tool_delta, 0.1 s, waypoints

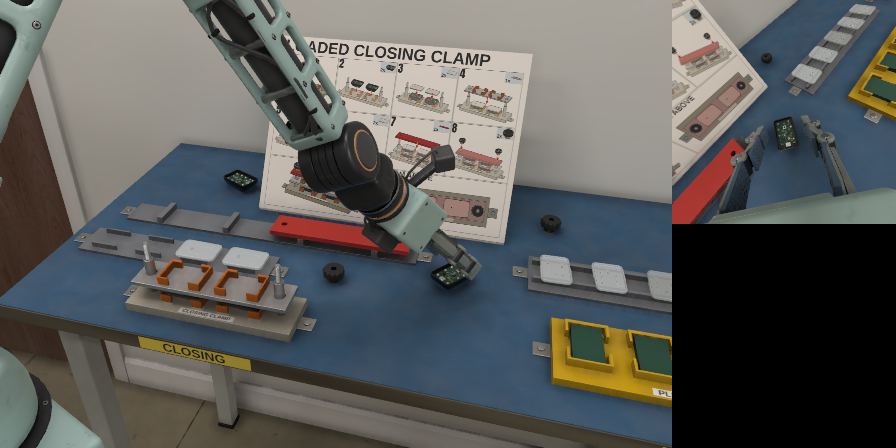R 158 490 682, 56 73 39, 57 0 -82, 58. Base. Camera 549, 0 54 84, 100 0 0

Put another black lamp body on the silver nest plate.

R495498507500500500500 B500500500
